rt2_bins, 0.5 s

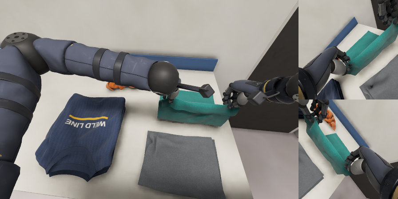R 470 -251 990, 5 2 -100, 93 37 5, 1, tips 15 42 123, 20 59 125, 4 58 125, -13 53 122, -28 55 109. L 473 -40 991, 5 -1 -100, -97 24 -5, 2, tips 17 -43 123, 21 -60 126, 4 -59 125, -12 -54 122, -28 -56 109. Base. Head 6 49. Camera 128 8 1378, 66 7 -75, 10 -100 0

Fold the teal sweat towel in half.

0 128 128 126 128 128 128 255 128 128 128 128 128 128 128 128 128 128 128 128 128 128 128 129 128 126 128 128 128 255 128 128 128 128 128 128 128 128 128 128 128 128 128 128 128 128 128 128 128 128
